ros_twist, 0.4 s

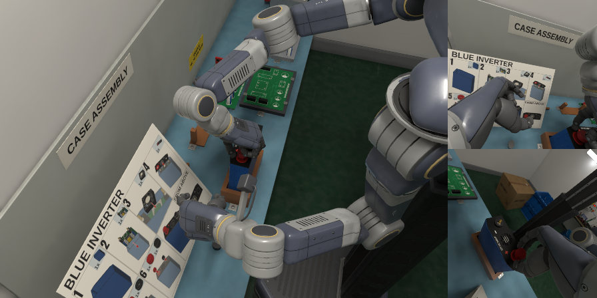R 363 54 203, 1 0 -100, -87 -49 -1, 27, tips 15 26 124, 24 68 125, 7 68 126, -10 40 66, -22 39 60. L 406 235 251, 20 -74 -65, -96 -27 0, 32, tips 15 -14 124, 15 -79 126, 6 -44 74, -10 -40 66, -22 -39 60. Base. Camera 253 622 950, 16 -59 -79, -96 -29 2

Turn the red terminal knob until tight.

right_twist: {linear: {x: 0.001, y: -0.002, z: 0.000}, angular: {x: -0.01, y: 0.00, z: 0.10}}
right_gripper: {position: 0.019}
right_thumb: {thumb_x: 0.000, thumb_y: 0.004, thumb_z: -0.002}
right_index: {index_x: -0.002, index_y: -0.001, index_z: -0.002}
right_middle: {middle_x: -0.001, middle_y: -0.004, middle_z: -0.002}
right_ring: {ring_x: 0.000, ring_y: 0.000, ring_z: 0.000}
right_little: {little_x: 0.000, little_y: 0.000, little_z: 0.000}
left_twist: {linear: {x: 0.000, y: 0.000, z: 0.000}, angular: {x: 0.00, y: 0.00, z: 0.00}}
left_gripper: {position: 0.032}
left_thumb: {thumb_x: 0.000, thumb_y: 0.000, thumb_z: 0.000}
left_index: {index_x: 0.000, index_y: 0.000, index_z: 0.000}
left_middle: {middle_x: 0.000, middle_y: 0.000, middle_z: 0.000}
left_ring: {ring_x: 0.000, ring_y: 0.000, ring_z: 0.000}
left_little: {little_x: 0.000, little_y: 0.000, little_z: 0.000}
cmd_vel: {linear: {x: 0.000, y: 0.000}, angular: {z: 0.000}}
